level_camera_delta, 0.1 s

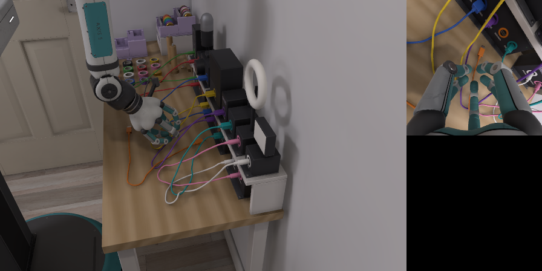R -112 611 839, 56 79 27, 19 19 -96, 25, tips 0 -21 146, 20 -7 146, 12 17 146, -12 17 146, -20 -6 146. Base. Camera 682, -1 60 80, 100 2 0

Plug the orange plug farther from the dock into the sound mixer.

R484496495500484501501t500500500i500500500m500500500r500500500l500500500 B500500500
